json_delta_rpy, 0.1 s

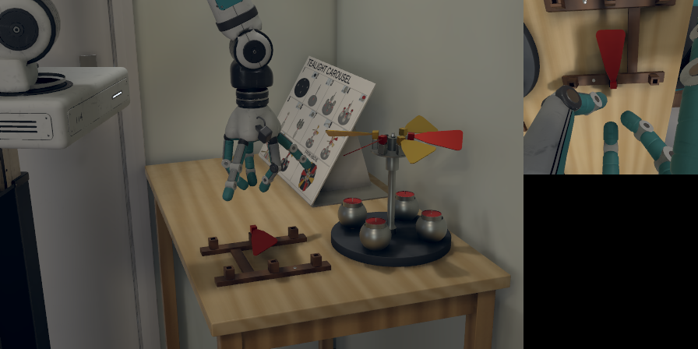R 425 128 914, 0 0 -100, -85 53 0, 25, tips 0 -21 147, 112 -37 130, 12 16 146, -12 17 146, -112 -36 129. Base. Camera 655 -1158 1357, -16 94 -31, 99 16 -3

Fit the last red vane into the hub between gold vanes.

{"arm": {"position": {"x": -1.1, "y": -0.9, "z": -13.6}, "rotation": {"roll": 0.1, "pitch": -0.1, "yaw": 9.2}}}
